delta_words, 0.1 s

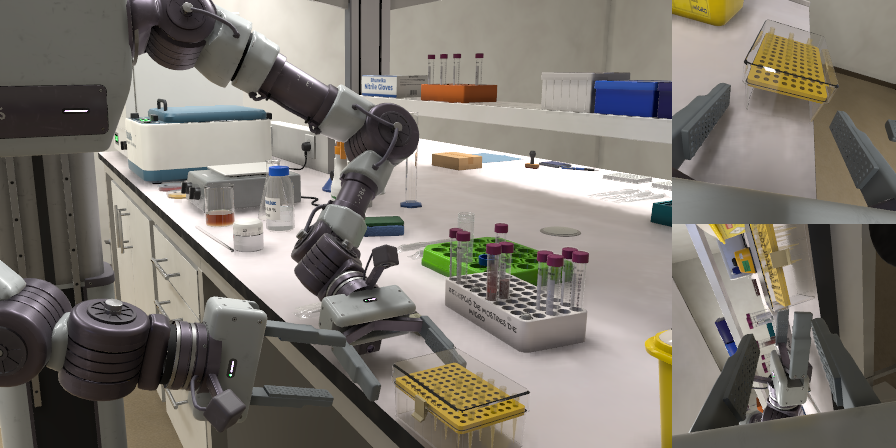R -5 303 644, 91 25 33, -22 97 -13, 53. L 86 338 699, 44 30 -85, -89 0 -46, 104. Camera 1269, 0 23 97, 100 1 0

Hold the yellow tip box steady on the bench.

L right 10 down 9 near 18 tipaway 0
